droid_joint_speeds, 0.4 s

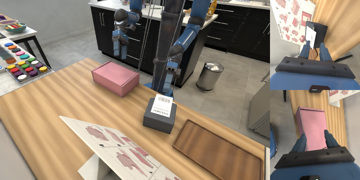R joints -22 -13 120 12 -64 101, 451 -19 949, 55 43 -71, 79 1 62, 62. L joints 4 -23 105 -37 -21 130, 473 293 889, 86 28 -42, -40 -13 -91, 34. Torso joints 749. Base. Camera 926 447 1293, -59 -44 -68, -62 79 2

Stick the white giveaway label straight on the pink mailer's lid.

[0.00, 0.00, 0.00, 0.00, 0.00, 0.00, 0.34, 0.08, 0.19, -0.13, 0.22, -0.01, -0.25, 0.63, 0.000, 0.000, 0.000, 0.000]
